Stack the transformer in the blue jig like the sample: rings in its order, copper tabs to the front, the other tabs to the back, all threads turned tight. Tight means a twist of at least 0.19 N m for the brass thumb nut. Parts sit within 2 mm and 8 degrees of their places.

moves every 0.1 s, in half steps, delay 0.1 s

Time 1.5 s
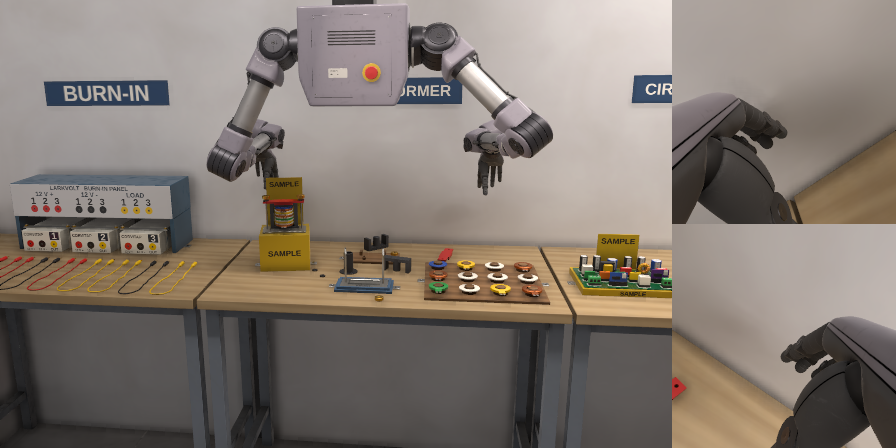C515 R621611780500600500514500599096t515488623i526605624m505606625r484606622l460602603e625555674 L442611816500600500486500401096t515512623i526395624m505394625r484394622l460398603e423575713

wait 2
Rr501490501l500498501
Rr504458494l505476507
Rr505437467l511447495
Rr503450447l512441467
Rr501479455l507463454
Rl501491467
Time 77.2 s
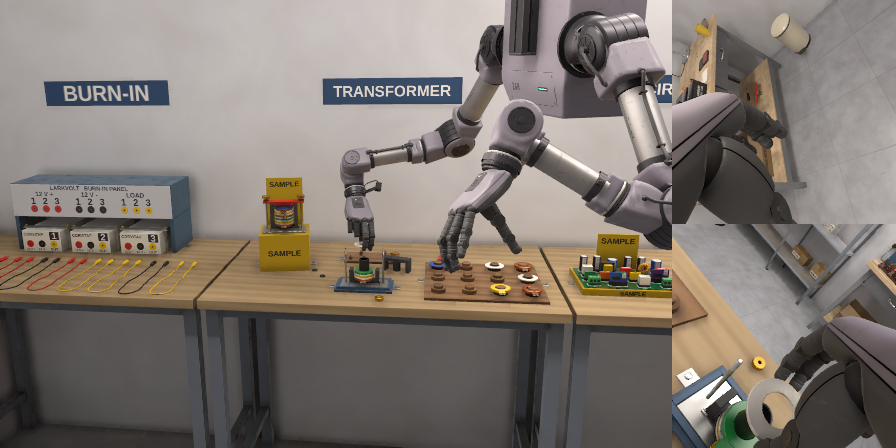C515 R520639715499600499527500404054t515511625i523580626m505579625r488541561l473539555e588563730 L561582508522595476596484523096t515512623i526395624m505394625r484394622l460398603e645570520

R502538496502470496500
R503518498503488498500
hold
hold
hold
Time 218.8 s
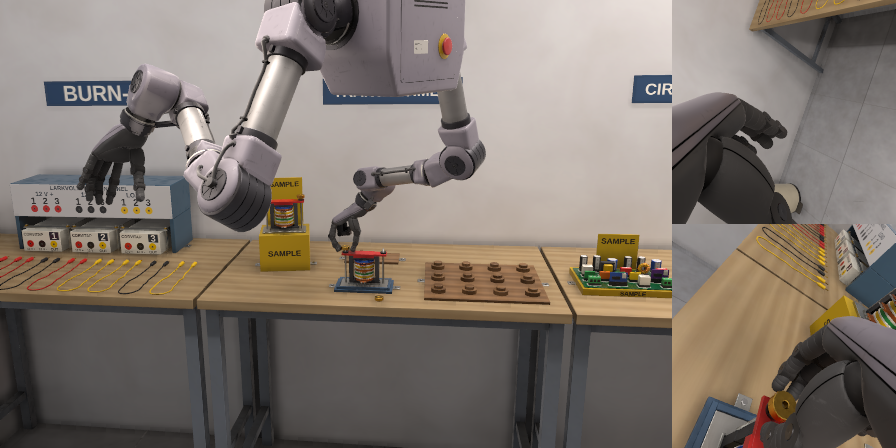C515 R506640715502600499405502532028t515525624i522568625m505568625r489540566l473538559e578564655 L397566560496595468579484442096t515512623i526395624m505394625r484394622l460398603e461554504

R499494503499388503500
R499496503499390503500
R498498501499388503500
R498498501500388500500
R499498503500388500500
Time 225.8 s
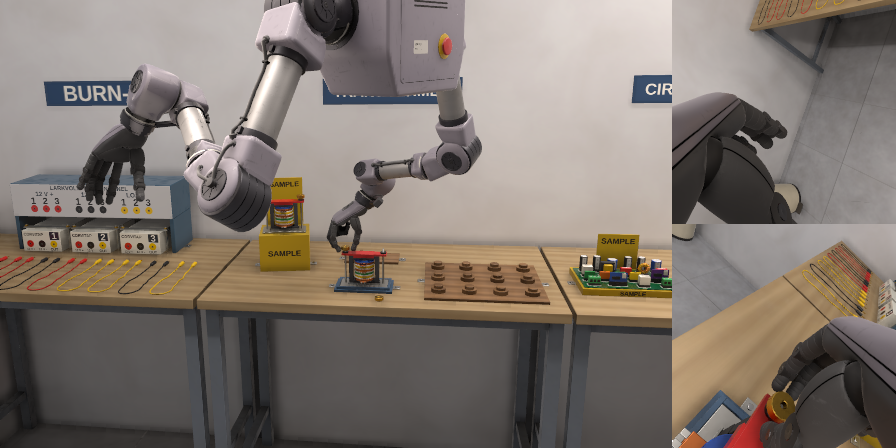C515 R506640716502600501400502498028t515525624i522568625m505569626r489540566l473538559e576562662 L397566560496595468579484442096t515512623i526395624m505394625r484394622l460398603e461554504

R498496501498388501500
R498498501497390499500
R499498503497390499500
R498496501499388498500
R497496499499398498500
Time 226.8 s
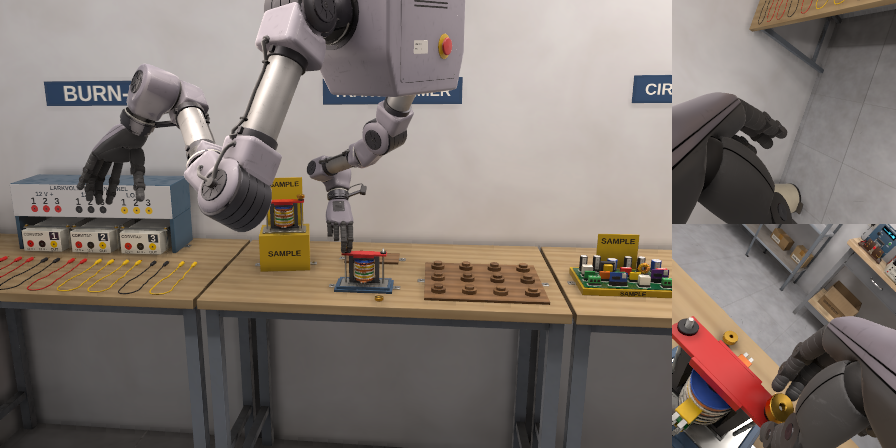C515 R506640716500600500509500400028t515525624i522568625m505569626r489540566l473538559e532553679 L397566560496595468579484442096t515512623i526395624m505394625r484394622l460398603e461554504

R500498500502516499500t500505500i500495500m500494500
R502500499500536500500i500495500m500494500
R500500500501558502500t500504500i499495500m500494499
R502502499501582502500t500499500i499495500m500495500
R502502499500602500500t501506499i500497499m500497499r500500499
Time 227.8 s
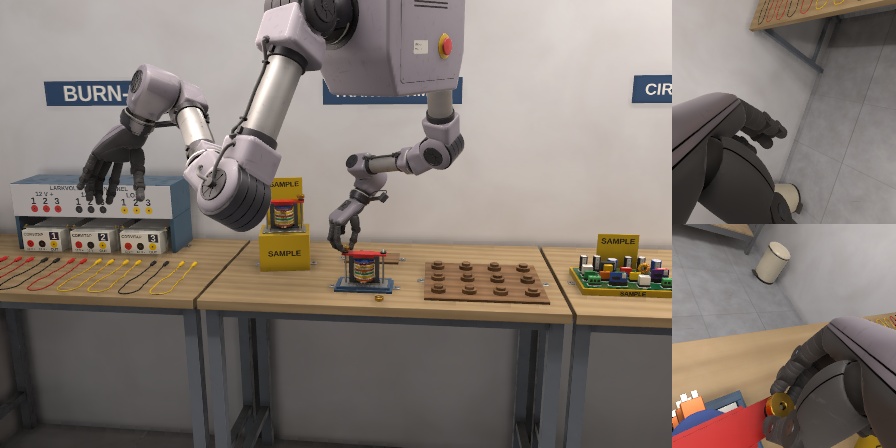C515 R506640716502600500408502461016t515531624i522562625m505563625r489540563l473538557e571561668 L397566560496595468579484442096t515512623i526395624m505394625r484394622l460398603e461554504

R497500499501610502500r500500497l500500498
R498498501501604502500r500501497l500500498
R498498501502600503500
R498500501504596502500r500501498l500501498
R498500501504596499500
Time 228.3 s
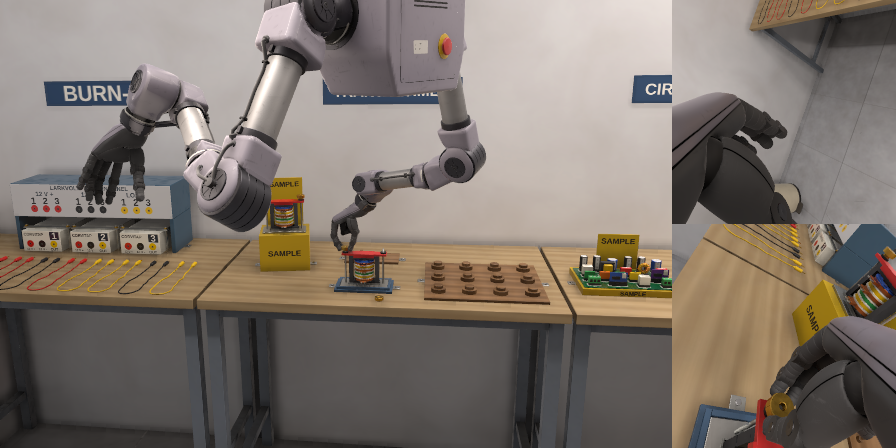C515 R506640716500600499417501556016t515531624i522562625m505562625r488541558l473538554e577566646 L397566560496595468579484442096t515512623i526395624m505394625r484394622l460398603e461554504

R498498501502598499500r500501498l500501498
R498500501502604499500
R498500501502610499500
R501500502502610499500r500501499l500501499
R501500502502612499500
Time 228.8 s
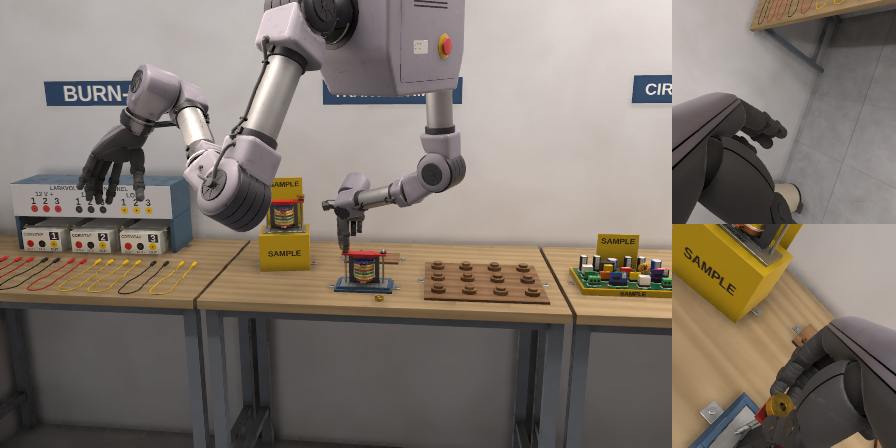C515 R506640716499600499498501600016t515531624i522562625m505562625r488542556l473539552e561569634 L397566560496595468579484442096t515512623i526395624m505394625r484394622l460398603e461554504

R501498502501608497500
R501500502501608497500
R501500502499610498500
R500498500499610498500
R502498499499608498500
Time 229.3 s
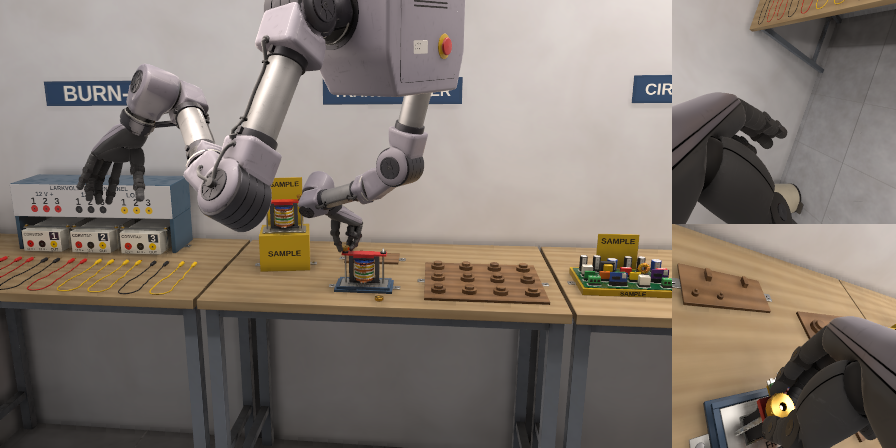C515 R506640716499600501586501552016t515530624i522561625m505562625r488543555l472540551e537567645 L397566560496595468579484442096t515512623i526395624m505394625r484394622l460398603e461554504

R502500499497608499500
R502500499497610499500
R502498499497590499500
R502498499497548499500
R500498500497514499500
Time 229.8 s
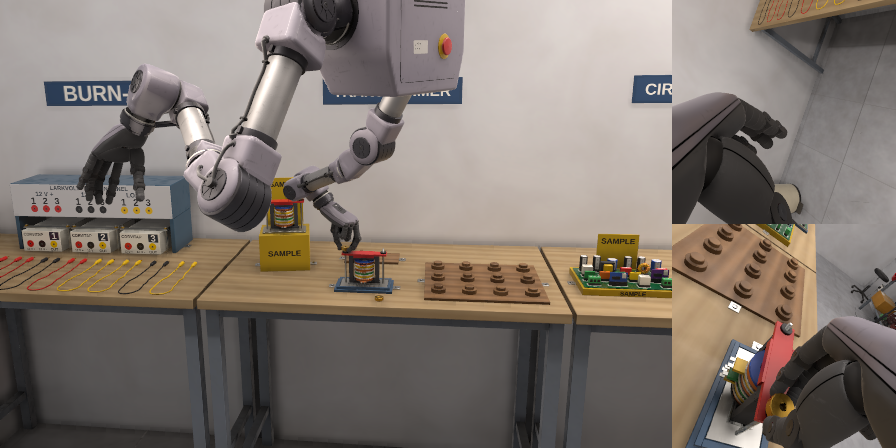C515 R506640716500600502591501459016t515530624i522561625m505562625r488543555l472540551e523557666 L397566560496595468579484441096t515512623i526395624m505394625r484394622l460398603e461554504

Rt501512497i500496499m500494498l500501500
hold
R500498500500496500500t500507498i500498499m500496499
R500500500500492500500t500501500i500499500m500499500l500499500
R502500499500478500500t500499500i500500499m500500499
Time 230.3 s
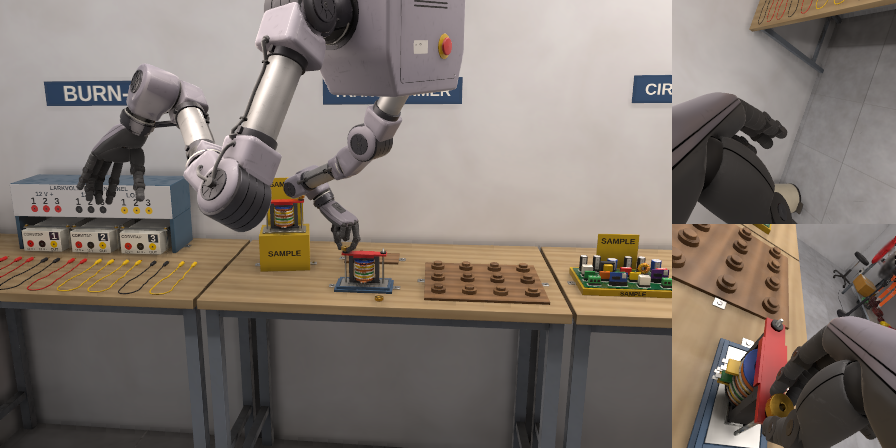C515 R506640716500600501589500454017t515530624i522562625m505562626r488543555l472541551e522556667 L397566560496595468579484442096t515512623i526395624m505394625r484394622l460398603e461554504

R500500500500456500500i500501500m500501499
R499500498500434500500
R498502497500410500500t500500499i500502500m500501500
R499502498500394500500t500496499i500504500m500504500
R497502499500390500500i500504500m500504500
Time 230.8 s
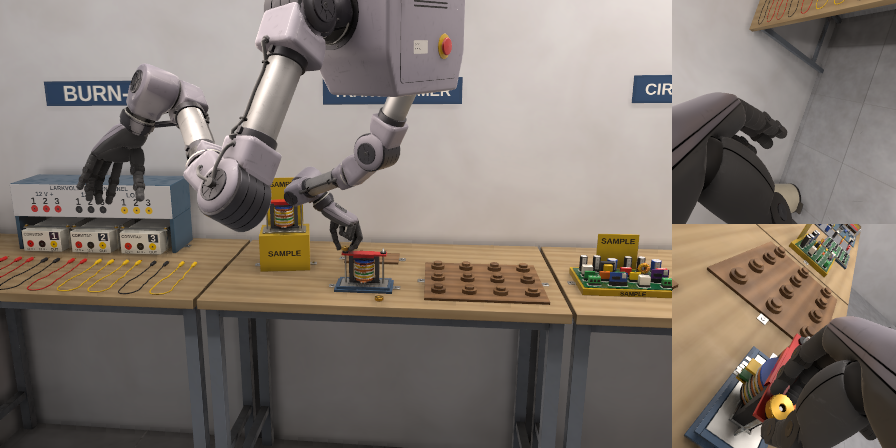C515 R506640716500600500600500502021t515528624i522564625m505564625r488543555l472540551e527562656 L397566560496595468579484442096t515512623i526395624m505394625r484394622l460398603e461554504

R497500499502390499500t500497500r500500501l500500501
R499500498503390501500t500500501i500502500r500499505l500499504
R501500497501388502500i500501500m500501500r500499506l500498506
R502500499501390502500r500499505l500498505
R500500500501388502500r500499505l500499504
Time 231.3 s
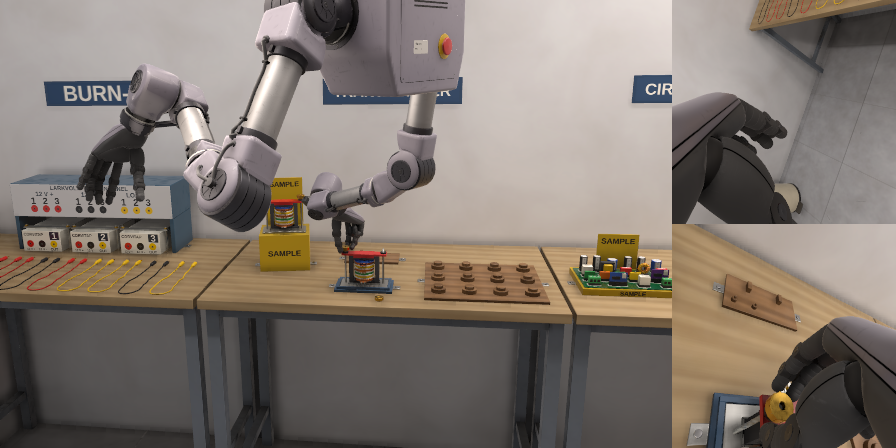C515 R506640716500600499549500587028t515525624i522568625m505568625r488542560l473538555e548569638 L397566560496595468579484442096t515512623i526395624m505394625r484394622l460398603e461554504

R499500498501390502500r500499504l500500503
R499498498501394502500r500499503
R500498500501400502500r500499502
R501498502501402502500
R501498502499404503500
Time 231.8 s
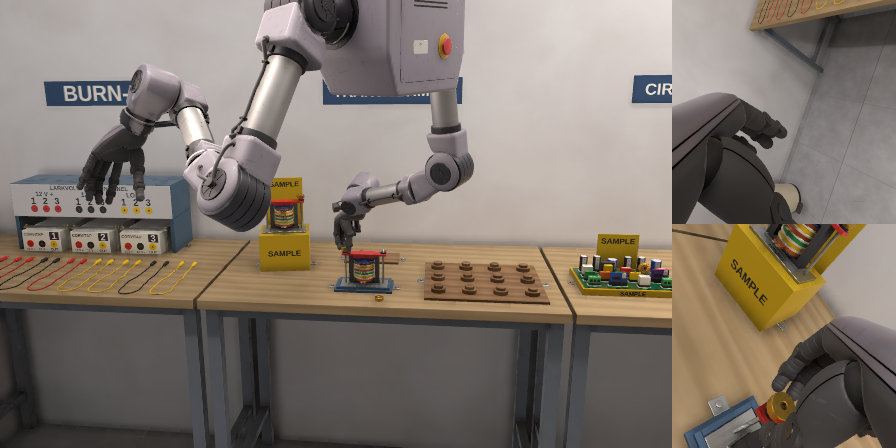C515 R506640716501600500460501592028t515525625i522568625m505568625r489540565l473538559e569568637 L397566560496595468579484442096t515512623i526395624m505394625r484394622l460398603e461554504

R500498500498404501500
R500498500498402501500
R498498501497398502500
R498498501497394502500
R498496501498394501500
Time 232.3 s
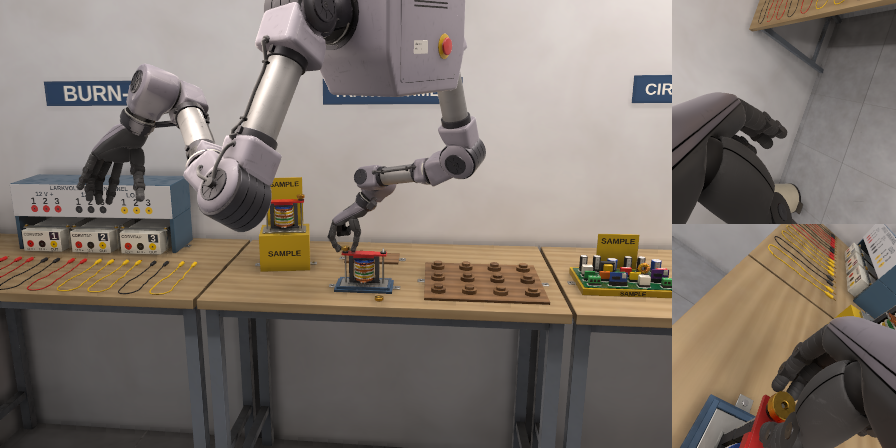C515 R506641716501600501401501514028t515525625i522568625m505568625r489540566l473538559e578563656 L397566560496595468579484442096t515512623i526395624m505394625r484394622l460398603e461554504

R500498500498392501500
R499498503497390499500
R498496501497388499500
R498496501497388499500
R500498500496390498500
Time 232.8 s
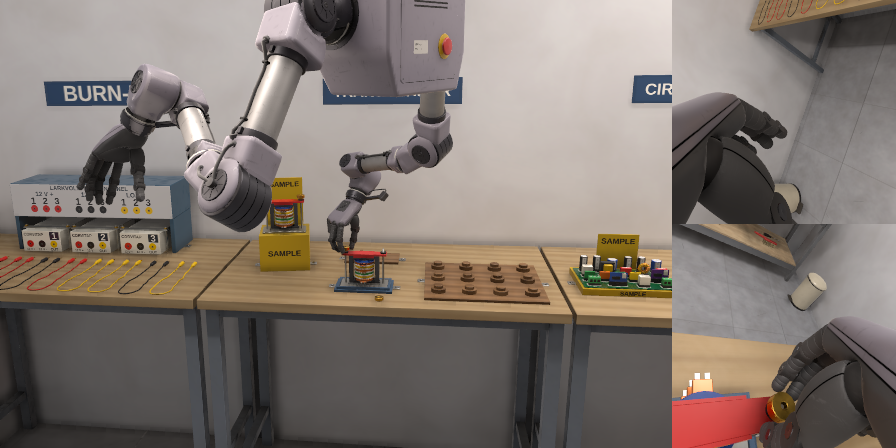C515 R507640716500600502437502423028t515525625i522568625m505568625r489540566l473538559e558560674 L397566560496595468579484442096t515512623i526395624m505394625r484394622l460398603e461554504

R496498501498392497500
R494496499499422498500
R499496498499466498500
hold
R500500500499500498500
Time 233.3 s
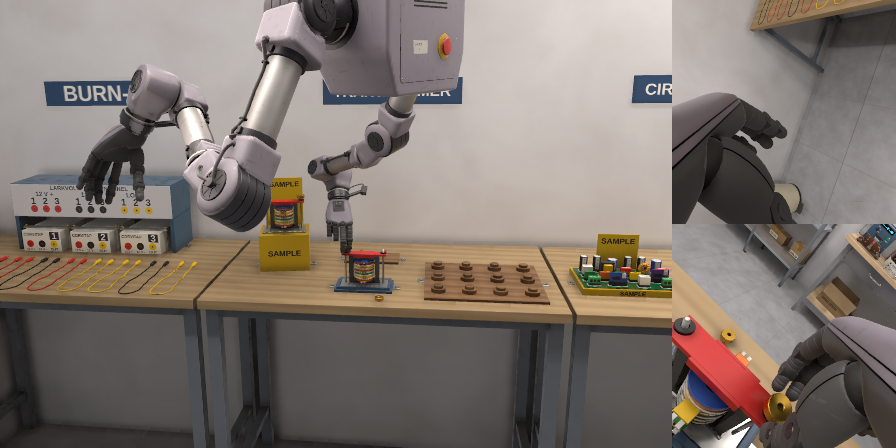C515 R507640716500600501507501400028t515525625i522568625m505568625r489540566l473538559e534554679 L397566560496595468579484442096t515512623i526395624m505394625r484394622l460398603e461554504

hold
hold
R500500500500506500500t500502500i500499500
R500500500500516500500t500505500i500496500m500496500
R500500500500536500500t500506500i500495500m500495500
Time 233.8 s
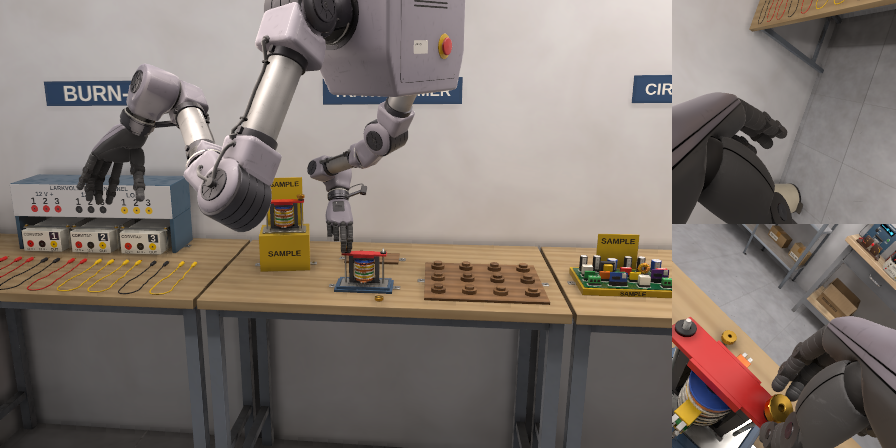C515 R506640716500600500506500400028t515525625i522568625m505568625r489540566l473538559e533554679 L397566560496595468579484442096t515512623i526395624m505394625r484394622l460398603e461554504

R500500500500556500500t500506500i500495500m500495500
R502500499500580500500t500500499i499495500m500495500
R501502497501602502500i500499500m500495500
R502502496501608502500t501509498i500497499m500498499r500500499
R502500499499610503500t502516496i500495498m500496497r500500497l500500498
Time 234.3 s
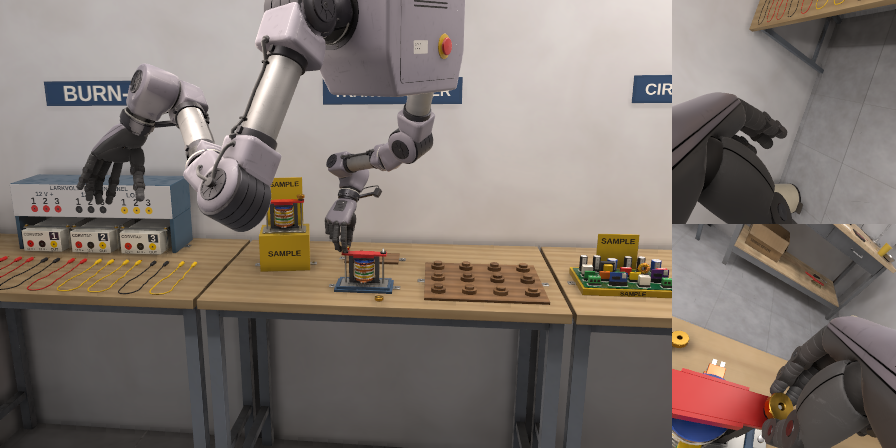C515 R506640716501600501447501415020t515528624i522563626m505562626r489540566l473538559e553559676 L397566560496595468579484442096t515512623i526395624m505394625r484394622l460398603e461554504

R500498500499612503500t502521494i499492497m500493496
R499500498501610502500t502518494m500491496r500500497l500500497
R497500499502610503500t502517495i499491497r500500497
R497498499502610503500t503516495r500500497l500500498
R497498499502604503500r500500497l500500498
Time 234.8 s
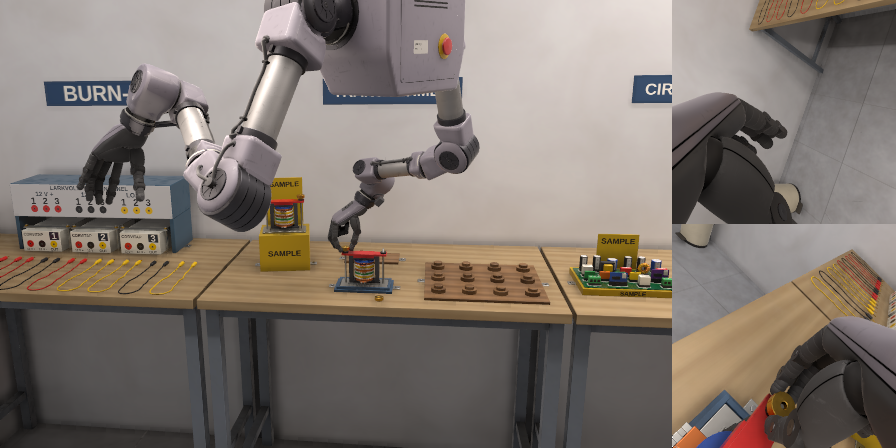C515 R506640716502600500400502503016t514532624i522563625m505563625r489540562l473538556e577562659 L397566560496595468579484442096t515512623i526395624m505394625r484394622l460398603e461554504

R498498501503598501500
R498498501503596501500r500501497l500501498
R498498501503596501500
R498498501503598501500l500501498
R499500503502604499500r500501499l500501498
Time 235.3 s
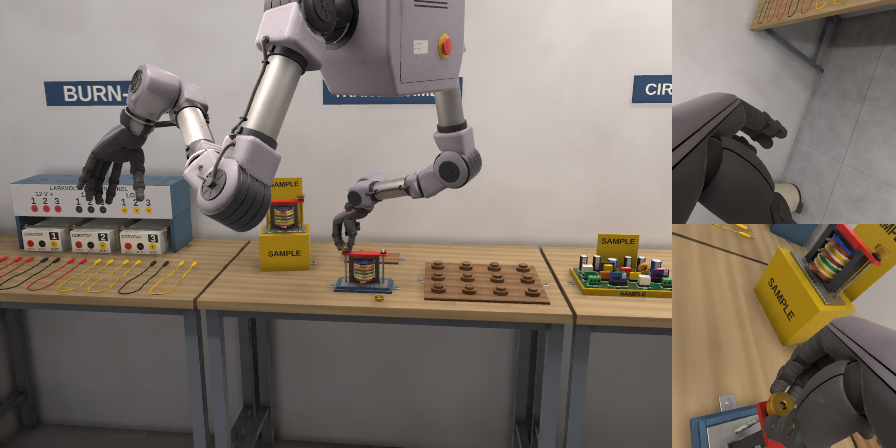C515 R506640716500600499436501577016t515532624i522563625m505563625r488540558l473538554e572568639 L397566560496595468579484442096t515512623i526395624m505394625r484394622l460398603e461554504

R499500503502608499500
R499498503503610498500
R499498503502610499500r500501499l500501499
R502498503501608497500
R502498503501612497500
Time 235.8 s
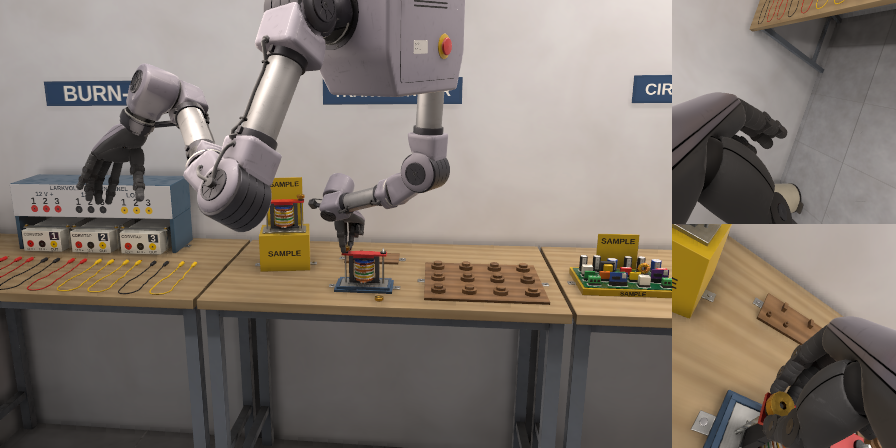C515 R506640716499600500529500596016t515532624i522563625m505563625r488542556l472539551e551569636 L397566560496595468579484442096t515512623i526395624m505394625r484394622l460398603e461554504

R502498503499610498500
R503498501500610500500
R503500501499608498500
R503500501497610499500
R504498499497608499500
